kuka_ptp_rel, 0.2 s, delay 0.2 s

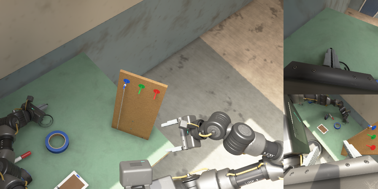R joints 20 124 47 138 -30 53 -58, 251 -205 521, 33 55 -76, 94 -15 30, 80. L joints 64 22 -61 46 -43 8 -137, 772 157 42, 50 -65 -58, -80 -60 -3, 2. Torso joints 759. Base. Camera -189 235 1698, 45 -30 -84, -35 -93 14

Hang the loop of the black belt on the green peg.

R: PTP_REL {A1 -2.34, A2 1.96, A3 -0.35, A4 -1.77, A5 0.85, A6 -0.56, A7 0.16}
R: GRIP(24.2)
L: PTP_REL {A1 2.70, A2 2.38, A3 0.72, A4 6.54, A5 -3.50, A6 -0.10, A7 1.67}
L: GRIP(0.2)
